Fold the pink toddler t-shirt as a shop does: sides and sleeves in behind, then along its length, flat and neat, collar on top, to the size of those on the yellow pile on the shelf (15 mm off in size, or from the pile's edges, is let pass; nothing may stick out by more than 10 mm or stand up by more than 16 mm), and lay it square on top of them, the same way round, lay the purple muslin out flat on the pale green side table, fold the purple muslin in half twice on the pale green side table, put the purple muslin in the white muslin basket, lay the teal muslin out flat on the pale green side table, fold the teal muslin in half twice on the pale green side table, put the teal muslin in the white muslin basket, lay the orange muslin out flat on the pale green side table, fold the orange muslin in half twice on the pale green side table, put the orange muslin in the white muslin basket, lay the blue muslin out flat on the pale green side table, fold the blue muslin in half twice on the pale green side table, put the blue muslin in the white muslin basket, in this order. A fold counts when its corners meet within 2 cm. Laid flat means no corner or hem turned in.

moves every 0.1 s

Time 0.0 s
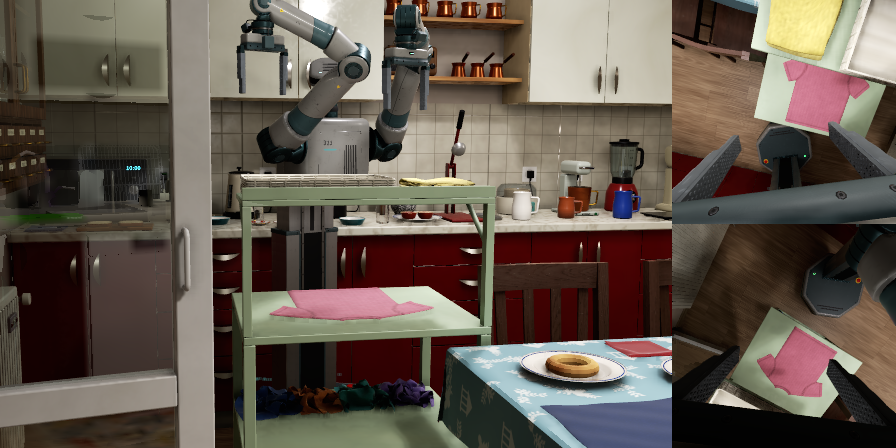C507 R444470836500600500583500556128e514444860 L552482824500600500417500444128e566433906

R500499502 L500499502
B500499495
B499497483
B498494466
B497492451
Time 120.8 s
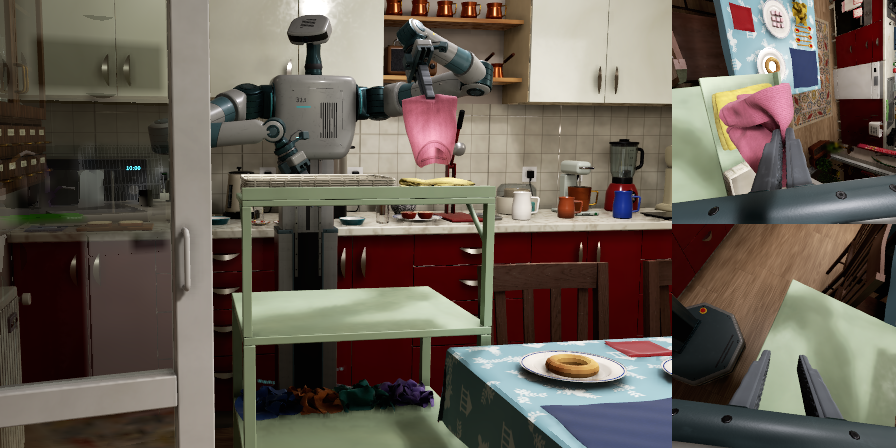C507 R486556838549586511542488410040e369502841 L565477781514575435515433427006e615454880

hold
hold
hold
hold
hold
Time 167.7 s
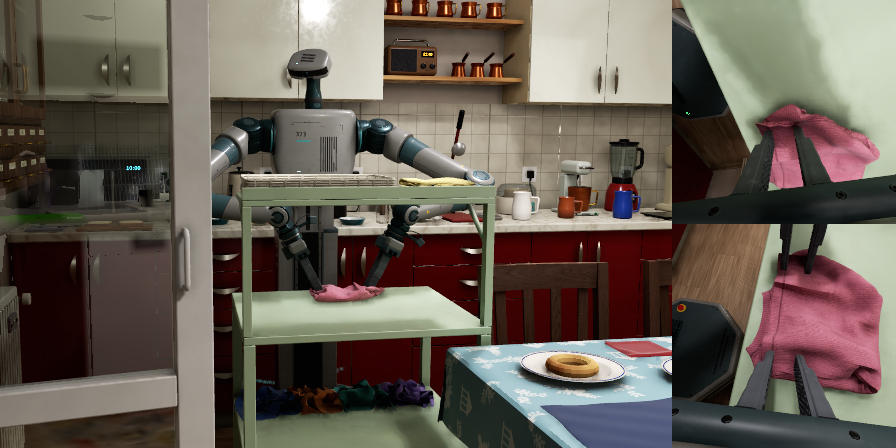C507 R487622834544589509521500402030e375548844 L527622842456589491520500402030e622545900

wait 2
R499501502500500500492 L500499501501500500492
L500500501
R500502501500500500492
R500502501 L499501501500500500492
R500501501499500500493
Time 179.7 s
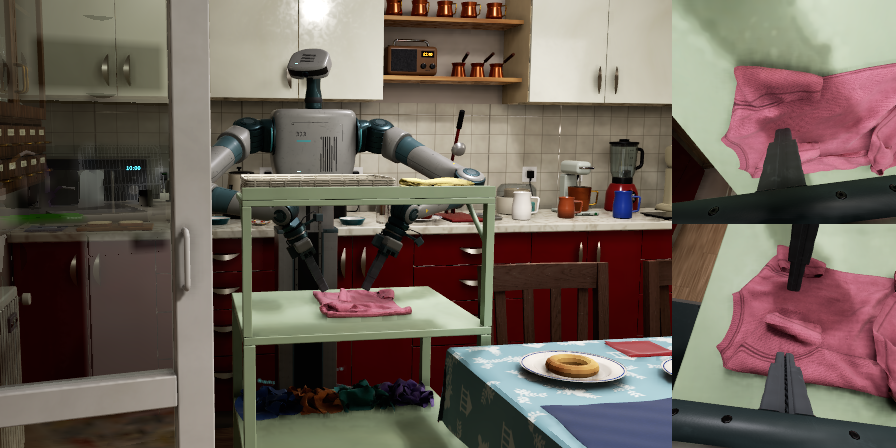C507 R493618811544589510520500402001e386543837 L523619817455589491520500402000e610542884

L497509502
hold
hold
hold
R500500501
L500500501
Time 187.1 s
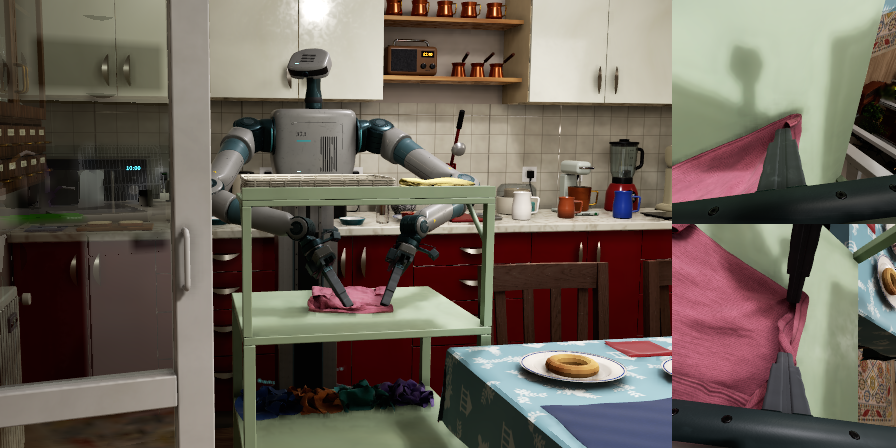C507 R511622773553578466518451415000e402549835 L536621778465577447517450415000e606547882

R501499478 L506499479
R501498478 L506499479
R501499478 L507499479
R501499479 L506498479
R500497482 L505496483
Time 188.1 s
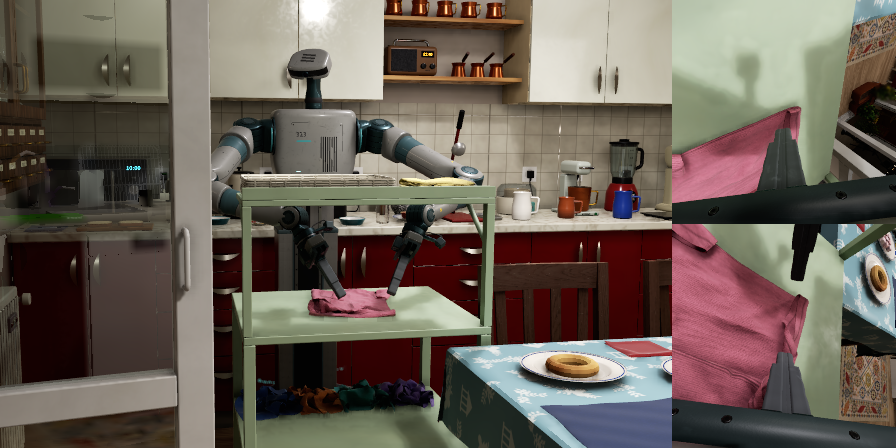C507 R504612770552578465517450415000e397542833 L540611777465577447518449416000e608540881

R474463537501499500500 L502463544501500500500
R471467541506499501500 L503466548506501501500
R468471546512499502500 L503471553512501503500
R465474550517500503500e466474505 L503474558516501504500e522475516
R463475552519500504500e469473505 L502476560519500504500
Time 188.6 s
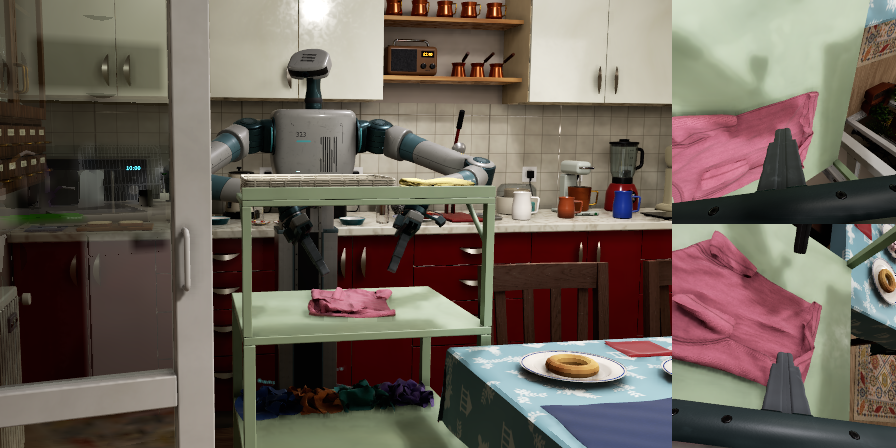C507 R492599787551582474518461410000e381535836 L542598797463582456519460410000e620533890

R463475552519500504500e470473506 L502476561519500504500
R465477550518499504500 L502478558519500503500
R474483537514499503500 L502483543514501503500
R486490522 L501490525
hold
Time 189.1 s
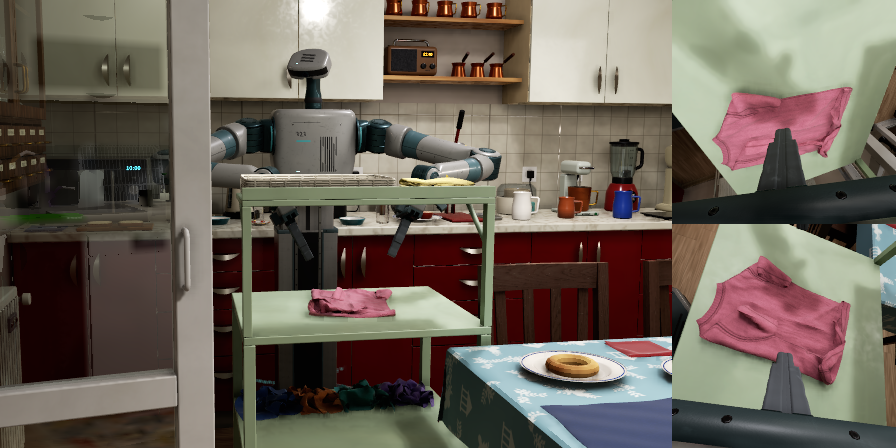C507 R481592802548587490520479404000e370527839 L542591814460587472520478404000e627525896

hold
hold
hold
R503512509503500500500 L487512502504500501500
R507526517507500501500 L476526503508500501500
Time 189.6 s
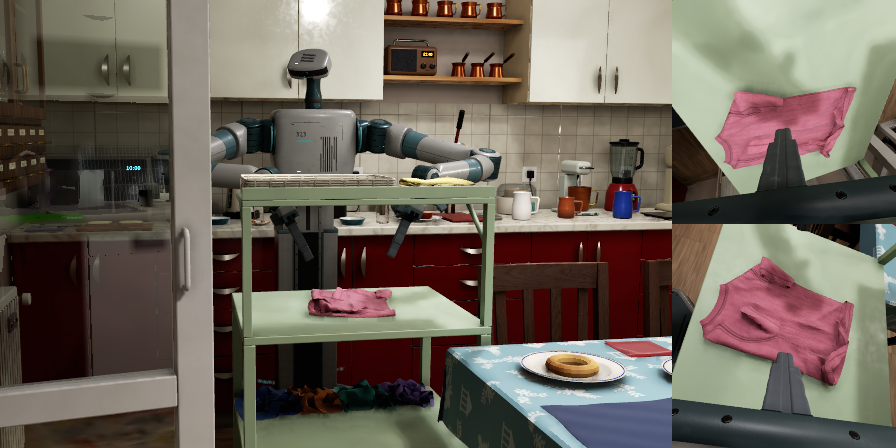C507 R482594803547588493520481404000e370527839 L541593815459587474519481404000e626525896

R511538523511500502500 L466539504511500502500
R513541524512500502500 L463543503512500502500
R513541525512500502500 L462544504512499503500
R513540525511500502500 L463542505511499503500e468523474
R510536521508500501500 L471537505508500502500e474521482
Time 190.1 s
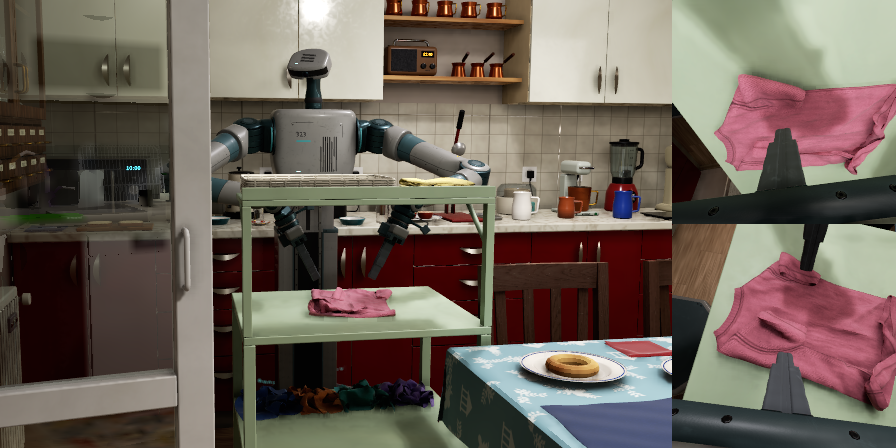C507 R487611812545589507520498402000e377535838 L526611816456589489520498402000e615535885

R508531516 L481532504
R506528511 L489529504
R506524509 L493526504
R504517506 L495518503
hold
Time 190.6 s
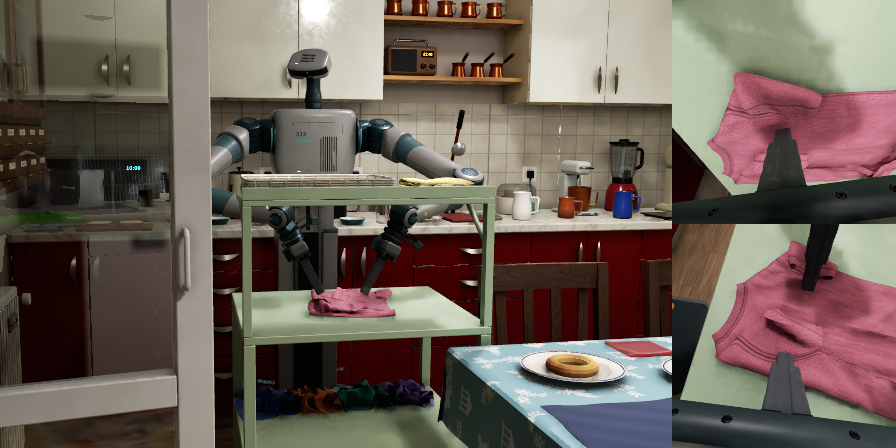C507 R490621816545589509520500402000e381542839 L522621817455589491520501402000e609541883

hold
hold
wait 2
R500500501
R500501501 L500500501
R500502501
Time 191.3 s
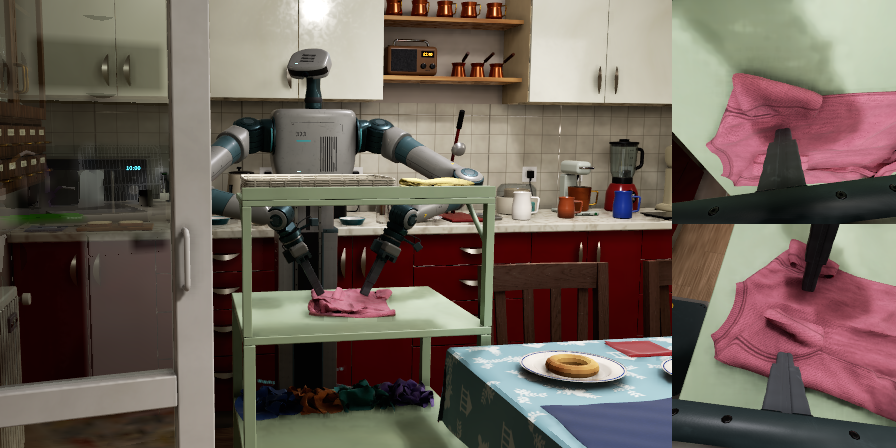C507 R490622816545589509520500402000e381543839 L522622817456589491520500402000e609542883

R500503501
R500503501
R500503501
R500502501 L500500501
R500502501
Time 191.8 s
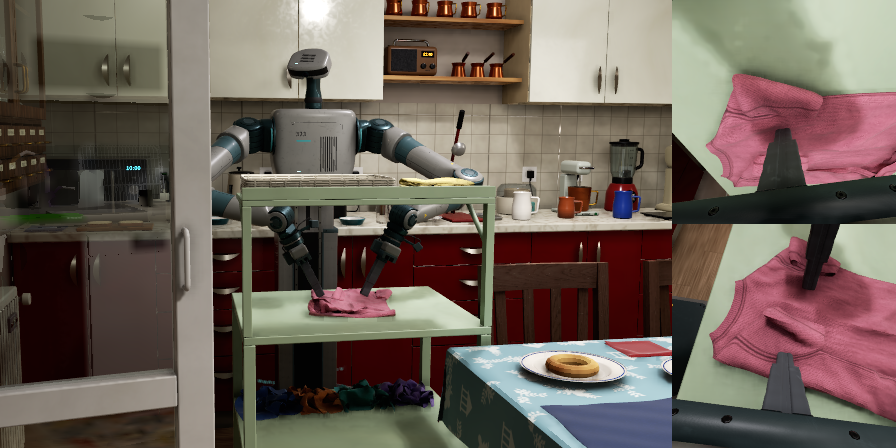C507 R490623816545589509520500402000e381543839 L522622817456589491520500402000e609542883

R500503501
hold
R500502501
L499500501
R500501501
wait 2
R500501502 L500499502500499500500
R501501506500499501500 L501500507
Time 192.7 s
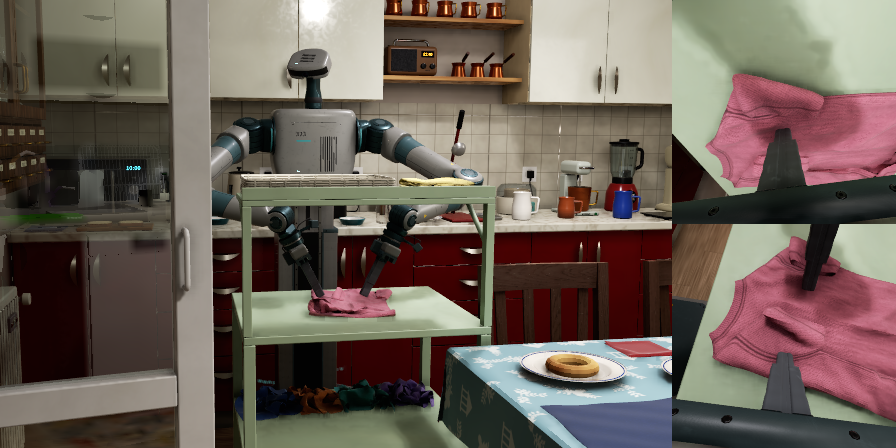C507 R490623816545589509520500402000e382544839 L522623817456589491520500402000e609542883

R502501511500498501500 L502500513500497500500
R502501515500497501500 L502500518500497500500
R503501518500497500500 L503500521500496500500
R503501519500496500500 L502500522500497500500
R502501518 L502500522500496500500
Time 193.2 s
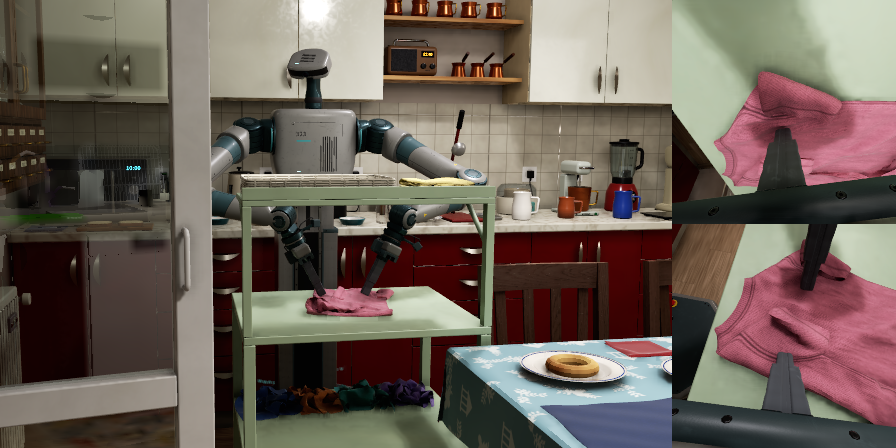C507 R491623821544589511524500403000e382544839 L523623824456589489525500403000e613543887

R502501518500496500500 L502499521500497500500
R502502518501496501500 L502500521500496500500
R503502518501496501500 L502500521500496500500
R503501518501496501500 L501501521
R503501518500496500500 L502500521500497500500
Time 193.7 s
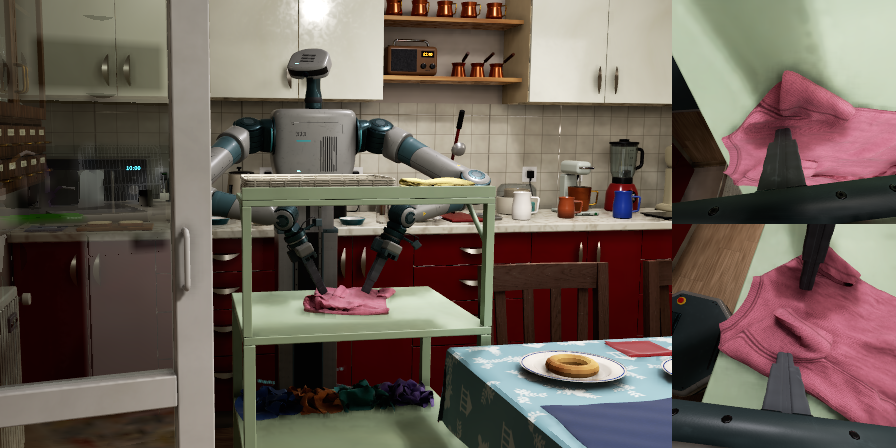C507 R492623828543589513529500404000e382545839 L524623832457589486529500404000e617544893

R503501518500496500500 L502500521500497500500
R503502518 L502500522500496500500
R503501517500497500500 L502500521
R502501513 L501500515500497500500
R501501509501498500500
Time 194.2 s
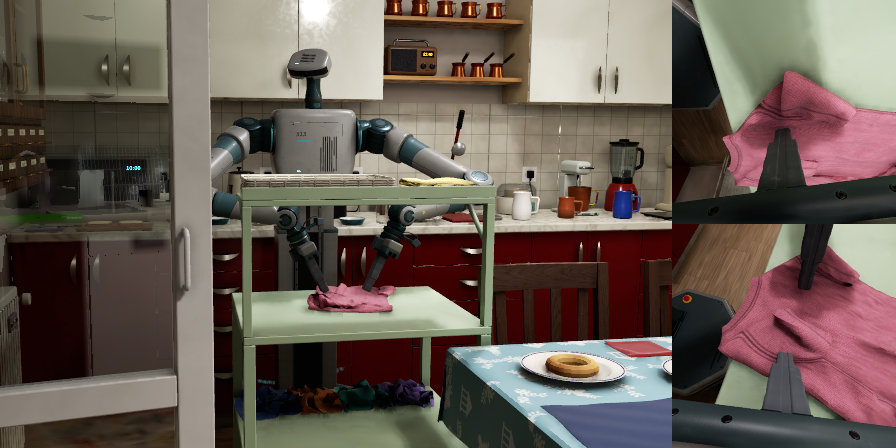C507 R493623833543589514533499406000e382545840 L525623839457589484534500406000e620545899

hold
hold
hold
R499492501500504500500 L501489500501505500500
R498482499500507500500 L503479498501509500500
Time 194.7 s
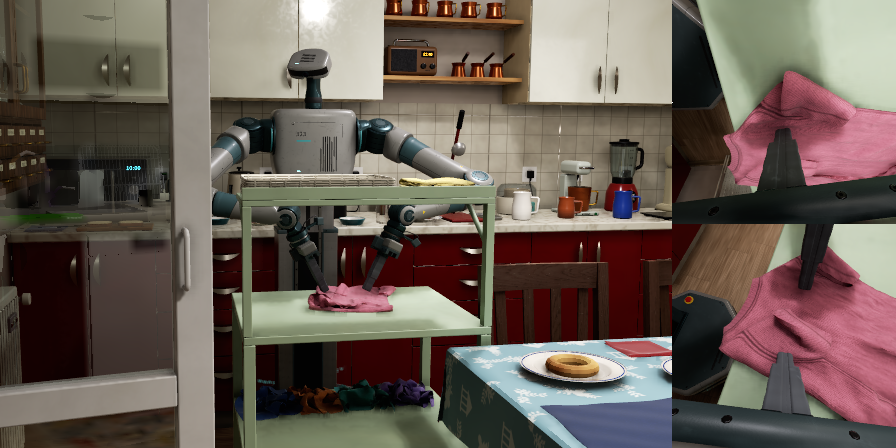C507 R493622834543589514532500405000e382545840 L525622840457589486532500405000e621545899

R497472497500511500500 L504470496500512500500
R496467492500511500500 L505466494500512500500
R494466478499508497500 L507466487498509501500
R492466463498504494500 L510465479497505501500
R489466451498501492500 L512466473495502502500e504480494
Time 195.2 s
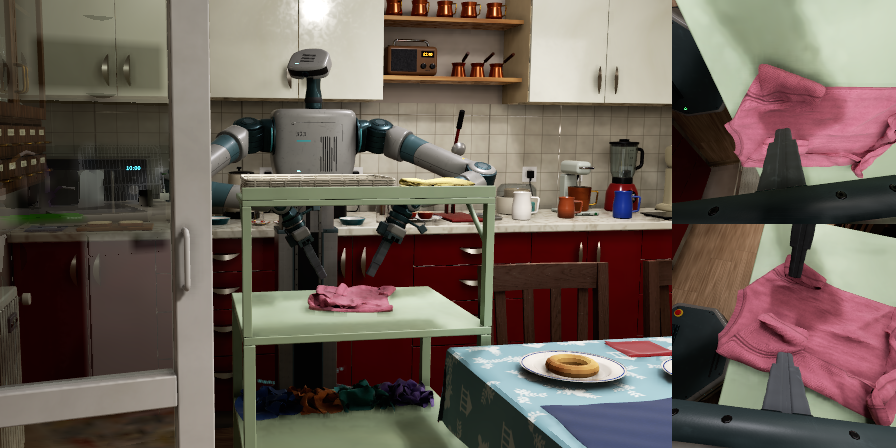C507 R491610826547588508521498402000e377540840 L528609835455589489520498402000e622537896

R488466446497500491500 L513466470495501502500
R488465444497500491500 L514465469494500502500
R489468447497500491500 L513467471494500502500
R492476462497500493500 L510476480
R496486479
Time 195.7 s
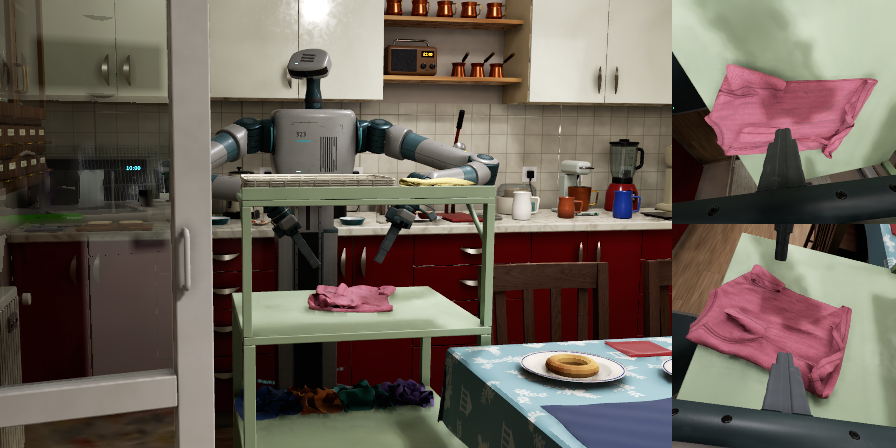C507 R486598805557582506521492402000e372535840 L533597823453587483520492402000e624530895

R498494493
L500498500
hold
hold
R517496504498500500500 L500496490496501503500
R535493507497500500500e525498487 L501493479492501506500
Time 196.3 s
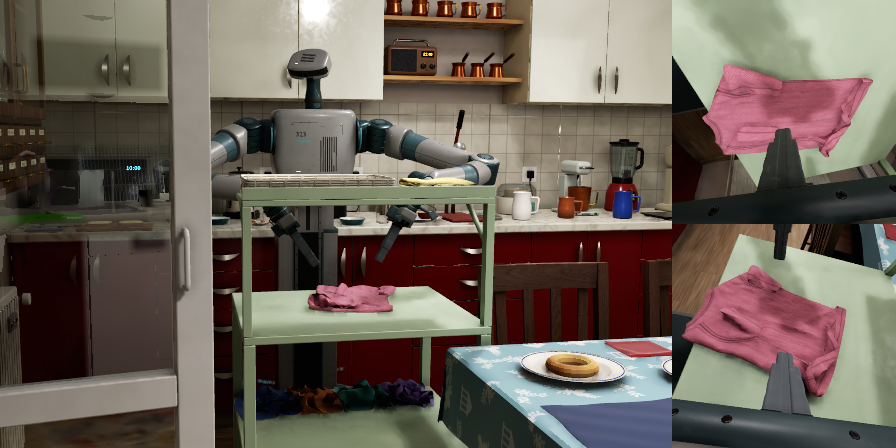C507 R487597804557582505520491402000e372535840 L533596822452586483520491402000e624530895

R550489509495500499500 L502490471489501509500
R556488510495500499500 L503489468488501510500
R556488510495500499500 L502488467488502511500
R553488509495500499500 L501489469488502510500
R537491507 L501491477
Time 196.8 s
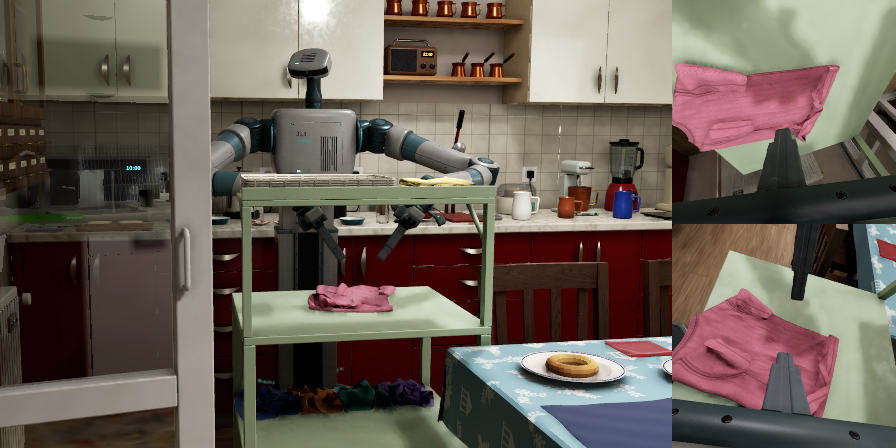C507 R508593808558581500520485403000e387534833 L534593810441575472519479404000e624534897

R520494504
hold
hold
L499499500
R500499501
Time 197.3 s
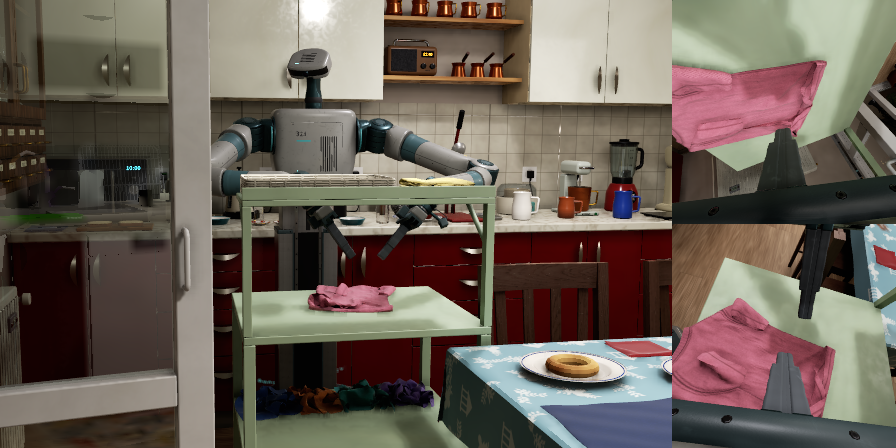C507 R513592808558581498520483404000e391534832 L534591806438572469519476405000e624535897

R500501501 L499501500
R500507501e501507499 L499507501e499507498
R499515501e500516499 L499515501e500516498
R499525501e500526500 L499525501e500526499
R499532501e501532501 L499532501e499532499
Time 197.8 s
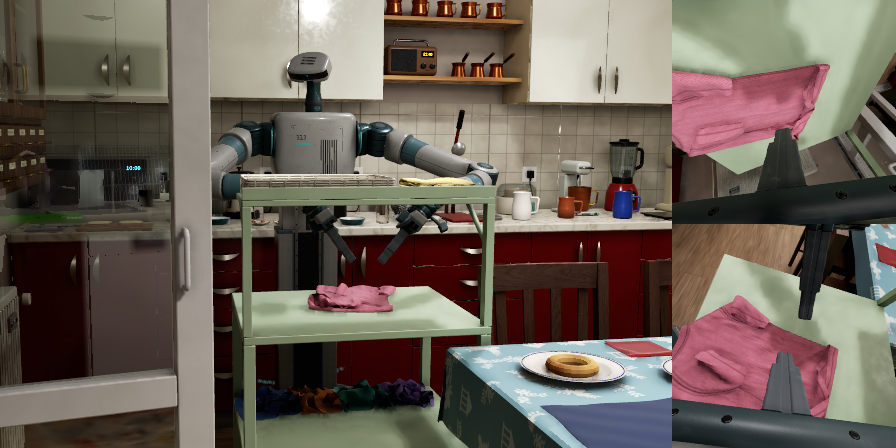C507 R513596808559581498520483404000e391538832 L534596806438572469519476405000e624539897

R500534501e501533501 L499534501e498533499
R500532501e501532501 L499532501e498532499
R499529501e501530500 L499529501e499530499
R499528501e501530500 L499528501e499530499
R499527501e500529500 L500527501e499530499
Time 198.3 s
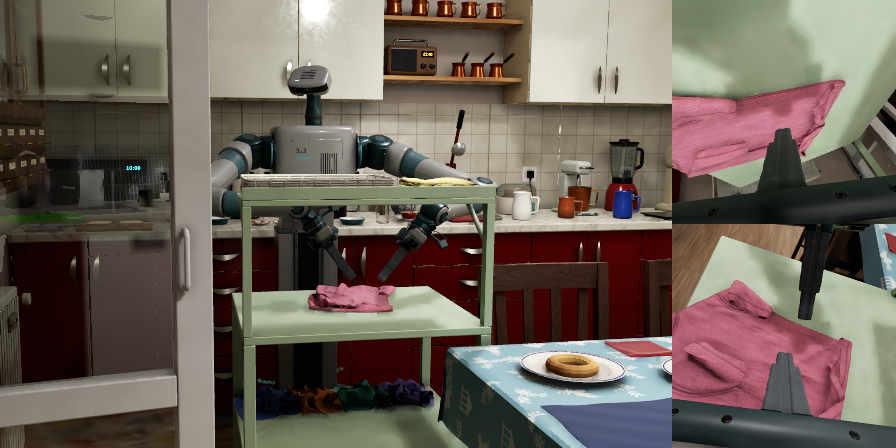C507 R513609808559581498520483404000e392551832 L534609806438572469519476405000e624551897

R499523501e500527499 L500522501e500527499
R500515501e500519499 L500514501e500520499
Le500511499
hold
R499499501
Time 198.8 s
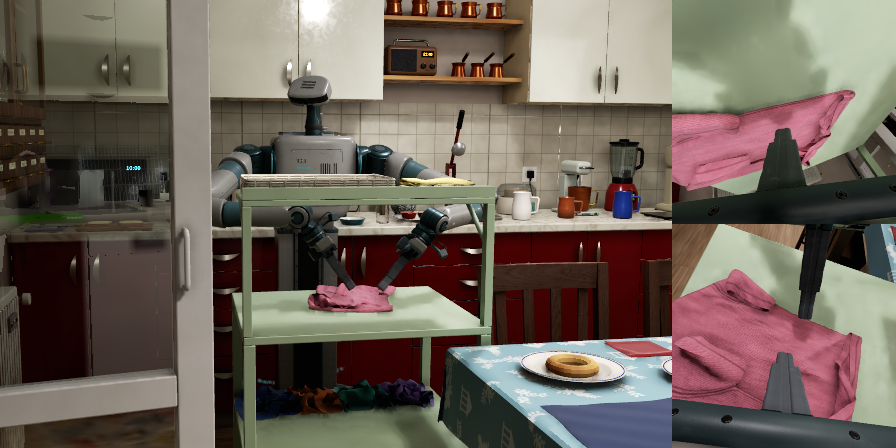C507 R513615808559581498520483404000e392558832 L534615806438572469519476405000e624558897

hold
hold
R503503501 L498502490501499499500
R508505501499500499500 L497504479503499497500
R511507501 L496506470504499496500
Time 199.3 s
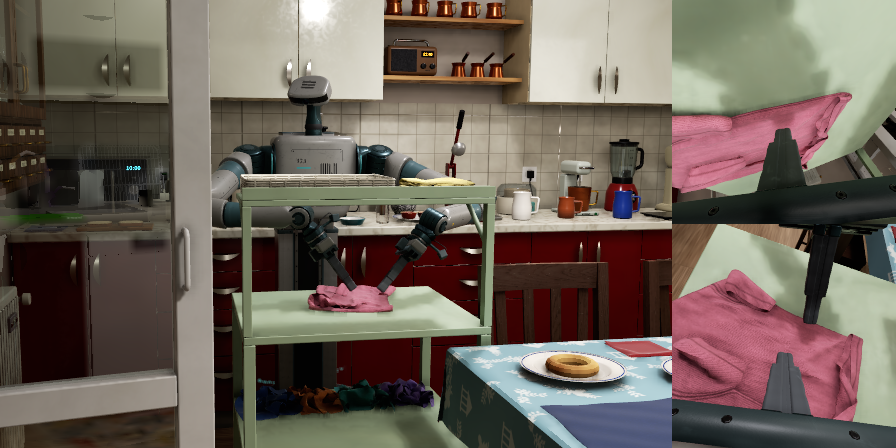C507 R515616809559581498520483404000e392558832 L534616802440574470520477405000e622558895

R512508500 L496508467505499495500
R512508501 L497508466505499495500
R512509501500501500500 L497507468505498495500
R508513501 L498510477
R504516501 L499512488
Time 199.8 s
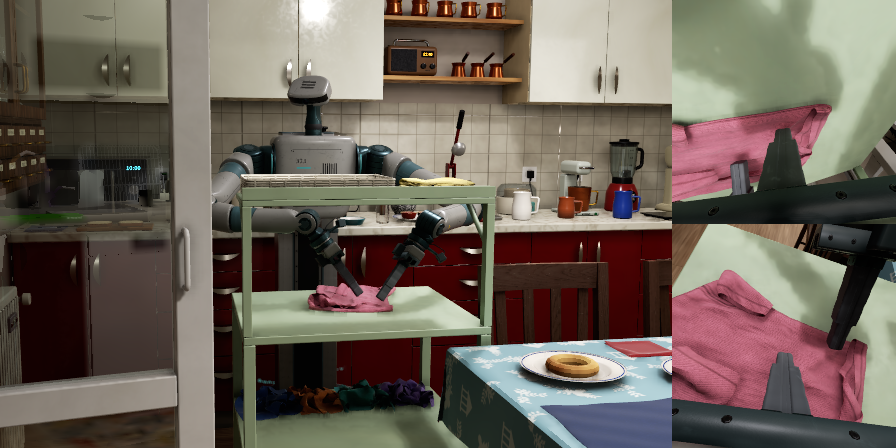C507 R519621808559581497520483403000e397561831 L533620790444579474520483404000e612558882

R501513501 L500510496
hold
hold
L499500501
hold
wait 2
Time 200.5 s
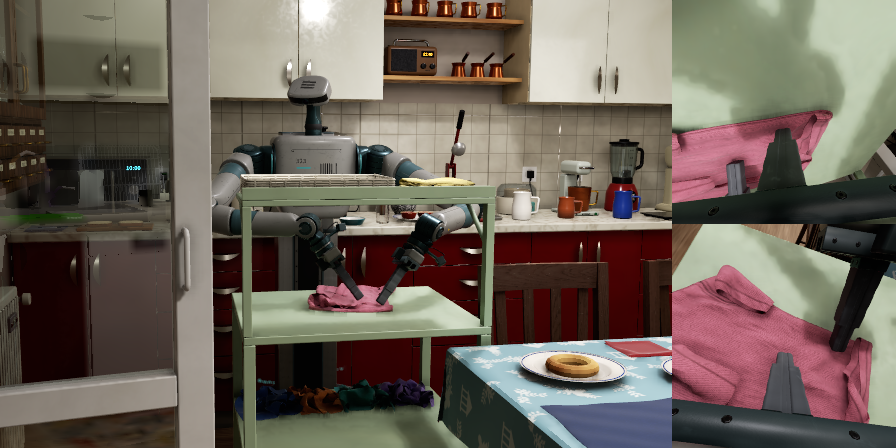C507 R519623808559580497519482403000e397563832 L533622789445579474520483404000e611559881

L500499495498500499500
L500498490496500498500
L500498485495500498500e494497493
L501498484494500498500
L501498484494500498500
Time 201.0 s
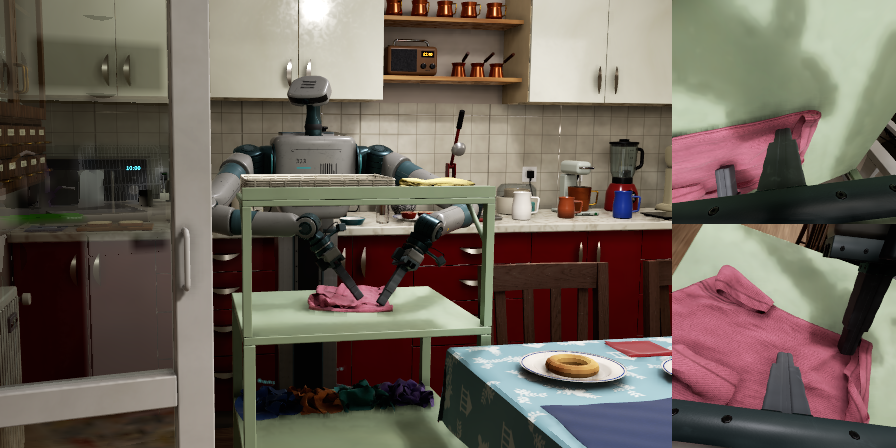C507 R519623808559580497519482403000e397563832 L533622785446579470520477405000e610559880

L501498484494500498500
L500498484494500498500
L500498484494500499500
L500499484493500499500
L501499484493500499500
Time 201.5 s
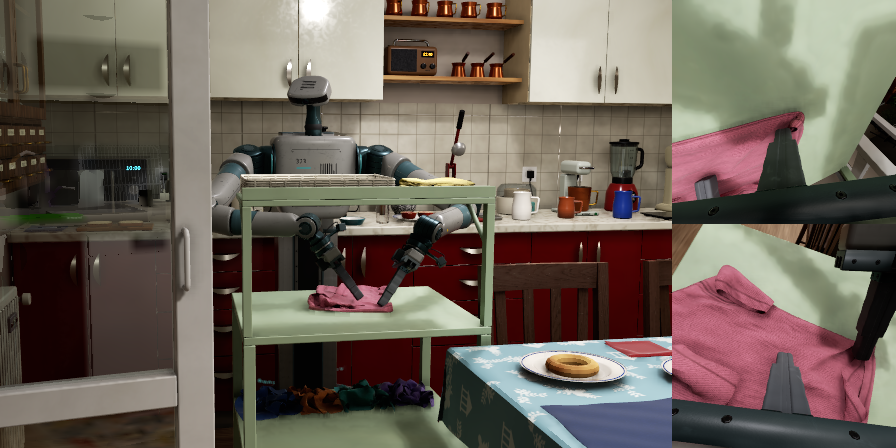C507 R519623808559580497519482403000e397563832 L533622778448577463519469407000e607559878

L501499484493500498500
L501498483494500499500
L500498484494500499500
L500498484494500499500
L500499484493500498500
